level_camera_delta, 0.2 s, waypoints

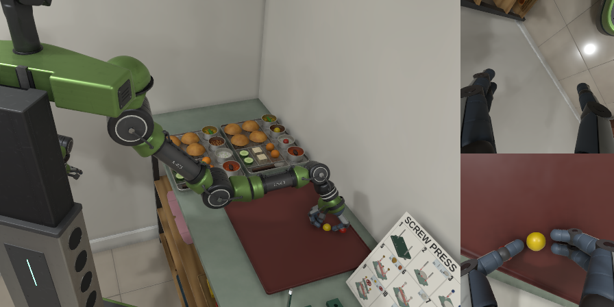R 374 1147 1119, 1 100 0, -87 0 49, 38, tips 0 -28 129, 12 27 130, -12 27 130. L -658 1268 1459, 3 93 37, -35 36 -87, 126, tips 0 75 145, 12 -74 147, -12 -74 147. Base. Camera 2002, 2 59 80, 100 -3 0

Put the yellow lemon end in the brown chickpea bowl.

R500502500500500500498t500502501i500497500m500497500 L500500500 B500500500
